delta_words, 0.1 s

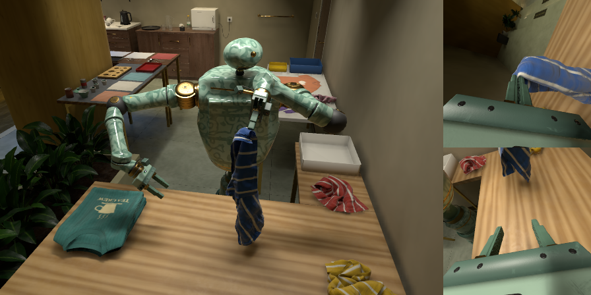R -243 794 985, 76 64 -12, -15 -1 -99, 60. L 97 457 893, -30 42 -86, -3 89 45, 2. Base. Camera 1801, 0 51 86, 100 0 0

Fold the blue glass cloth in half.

R right 0 L right 0 tipaway 0 open 1 B500500500
